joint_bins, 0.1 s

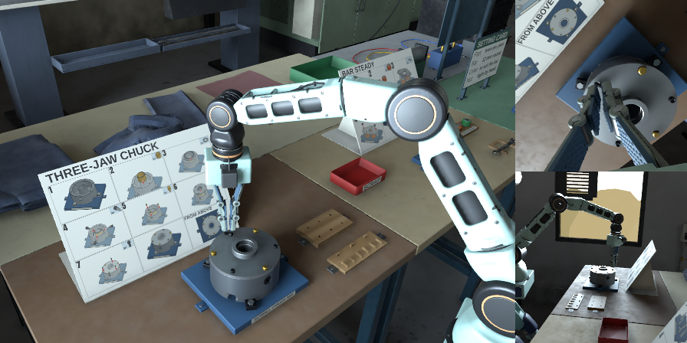R joints 3 35 19 74 -11 73 -119, 595 92 143, 0 1 -100, -71 -71 0, 6. Torso joints 324. Camera 69 690 805, 50 -67 -55, -79 -61 3

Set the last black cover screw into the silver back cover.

124 125 121 131 133 125 164 34 128
